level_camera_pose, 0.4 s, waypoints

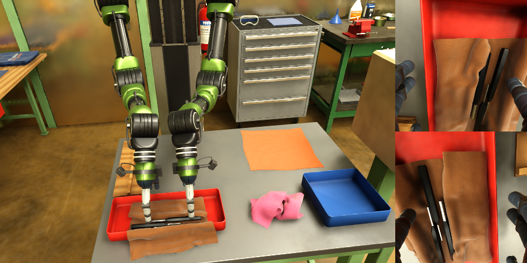R -167 650 630, 0 100 0, -2 0 100, 118, tips 0 -68 145, 12 67 147, -12 67 146. L -49 649 639, 0 100 -1, 8 -1 -100, 118, tips 0 68 145, 12 -66 147, -12 -67 146. Base. Camera 1560, -2 54 84, 100 4 0
R458663407500600500498500600118t500500500i500500500m500500500 L488662410500600499508499400118t500500500i500500500m500500500 B500500500

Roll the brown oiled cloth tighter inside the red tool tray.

R458665407500600501498499600118 L488665410500600498508498400120t500501500i500499500m500499500
